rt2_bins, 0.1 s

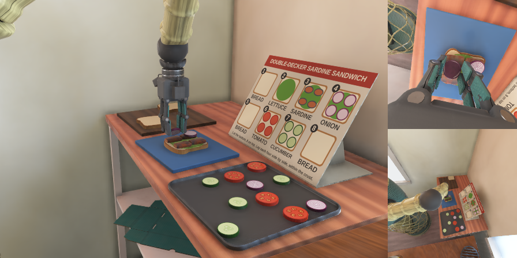R 655 -128 76, -1 0 -100, 96 -27 0, 37. Base. Camera 40 -897 394, 64 70 -32, 74 -67 0

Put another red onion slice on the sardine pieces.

0 129 129 128 128 127 129 172 128 128 128
